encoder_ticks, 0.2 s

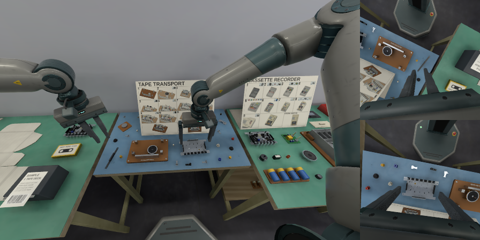R joints 119 23 -128 123 -78 56 -95, 481 -105 79, -1 -1 -100, -3 100 -1, 128. L joints 128 56 -125 129 -75 76 -82, 463 293 161, 0 -1 -100, -55 83 -1, 26. Torso joints 631. Base. Camera 137 -4 559, 71 -5 -70, -7 -100 0
3401,2311,595,3445,1160,2687,969,128,3507,2681,629,3512,1197,2909,1118,26,631,0,0,2048

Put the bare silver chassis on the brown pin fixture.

3356,2314,606,3443,1106,2692,999,128,3529,2769,650,3489,1203,2994,1121,26,631,0,0,2048
